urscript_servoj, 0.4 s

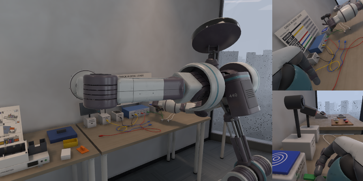R joints 69 23 -44 65 -13 -90 132, 942 -367 835, 57 -20 -80, -13 -98 15, 0, tips 22 47 133, 31 66 136, 9 56 78. L joints 58 95 -38 108 -55 48 129, 595 481 1088, 16 -10 -98, -60 78 -18, 10, tips 22 -37 154, 23 -79 155, 9 -55 93. Torso joints 482. Base. Camera -472 917 1425, 81 -55 -18, -56 -83 0
servoj([1.2050, 0.3940, -0.7722, 1.1322, -0.2242, -1.5624, 2.2967]) # right
rq_move(255) # right
set_thumb([0.022, 0.047, 0.133]) # right
set_index([0.031, 0.066, 0.136]) # right
set_middle([0.009, 0.056, 0.078]) # right
servoj([1.0087, 1.6495, -0.6668, 1.8884, -0.9585, 0.8454, 2.2428]) # left
rq_move(234) # left
set_thumb([0.022, -0.037, 0.154]) # left
set_index([0.023, -0.079, 0.155]) # left
set_middle([0.009, -0.055, 0.093]) # left
set_torso([0.482])
set_base([0.000, 0.000, 0.0000])

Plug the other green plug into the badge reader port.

servoj([1.2355, 0.3531, -0.8949, 1.0271, -0.4102, -1.5949, 2.3077]) # right
set_thumb([0.025, 0.056, 0.128]) # right
set_index([0.030, 0.054, 0.129]) # right
servoj([1.0085, 1.6459, -0.6657, 1.8855, -0.9610, 0.8479, 2.2438]) # left
rq_move(235) # left
set_index([0.022, -0.079, 0.155]) # left
set_base([0.000, 0.000, 0.0002])
